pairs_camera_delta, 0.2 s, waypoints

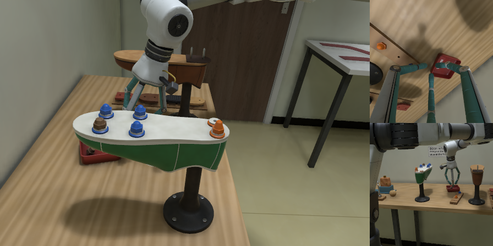R -138 9 735, -37 79 50, -91 -21 -34, 26, tips 0 -20 200, 17 9 200, -17 10 199. Camera 477, 9 -85 -51

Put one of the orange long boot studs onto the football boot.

position x=+60 y=-6 z=+22 rotation rx=-0.7 ry=+4.3 rz=-6.3 thumb thumb_x=+0 thumb_y=+0 thumb_z=+0 index index_x=+0 index_y=+0 index_z=+0 middle middle_x=+0 middle_y=+0 middle_z=+0
